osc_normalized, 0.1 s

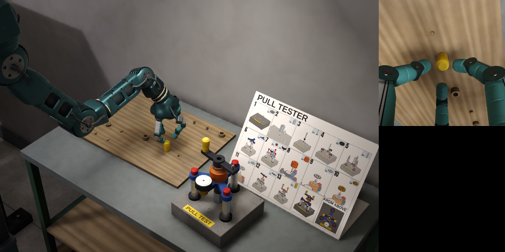R 579 -80 80, 0 0 -100, -63 78 0, 37, tips 0 -27 153, 23 13 153, -23 13 153. Base. Camera -565 -1063 1271, 63 49 -61, 61 -80 -1

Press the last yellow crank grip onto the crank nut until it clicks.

[-0.003, -0.003, -0.051, 0.000, 0.000, 0.000, 0.50, 0.000, 0.000, 0.000, 0.000, 0.000, 0.000, 0.000, 0.000, 0.000, 0.000, 0.000, 0.000]
